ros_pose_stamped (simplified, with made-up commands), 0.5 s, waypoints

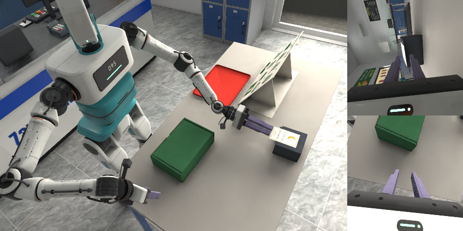R 462 -304 920, 16 42 -89, 98 0 17, 40. L 778 208 859, 99 -5 -14, -14 1 -99, 30. Base. Camera 814 -559 1818, -39 53 -75, 88 47 -12
right_pose: {position: {x: 0.4622, y: -0.3042, z: 0.9201}, orientation: {x: -0.675, y: -0.701, z: -0.211, w: 0.091}}
right_gripper: {position: 0.0400}
left_pose: {position: {x: 0.7778, y: 0.2084, z: 0.8590}, orientation: {x: -0.521, y: 0.548, z: -0.475, w: 0.450}}
left_gripper: {position: 0.0300}
base: {forward: 0.0000, left: 0.0000, turn_left: 0.000}

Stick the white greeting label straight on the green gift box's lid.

right_pose: {position: {x: 0.4629, y: -0.3047, z: 0.9206}, orientation: {x: -0.676, y: -0.700, z: -0.209, w: 0.091}}
left_pose: {position: {x: 0.7935, y: 0.2077, z: 0.8591}, orientation: {x: -0.522, y: 0.548, z: -0.474, w: 0.450}}
base: {forward: 0.0002, left: -0.0001, turn_left: 0.000}
